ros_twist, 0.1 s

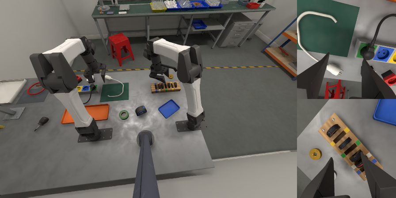R 373 -183 100, -10 -27 -96, -85 52 -6, 62. L 398 293 101, 1 2 -100, 0 100 2, 75. Camera -93 -7 630, 51 -5 -86, -10 -99 0

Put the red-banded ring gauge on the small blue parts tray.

right_twist: {linear: {x: -0.019, y: 0.074, z: -0.006}, angular: {x: -0.11, y: 0.09, z: 0.72}}
right_gripper: {position: 0.062}
left_twist: {linear: {x: 0.000, y: 0.000, z: 0.000}, angular: {x: 0.00, y: 0.00, z: 0.00}}
left_gripper: {position: 0.075}
